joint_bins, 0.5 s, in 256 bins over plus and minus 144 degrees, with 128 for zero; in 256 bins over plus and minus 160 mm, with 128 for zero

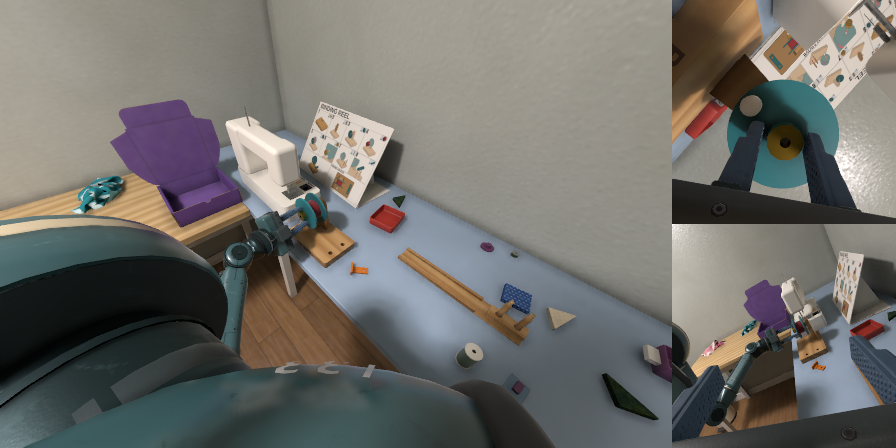R joints 6 44 28 118 -52 81 -28, 364 -257 354, 24 97 -7, 93 -25 -27, 110. L joints -8 -1 38 112 71 -45 56, 463 395 107, 99 -7 -9, 11 49 87, 36. Torso joints 383. Base. Head 32 43. Camera 100 44 536, 62 39 -68, 53 -85 0

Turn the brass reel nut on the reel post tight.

128 128 128 128 128 128 128 255 135 131 134 125 127 109 181 83 128 128 128 128 128 128
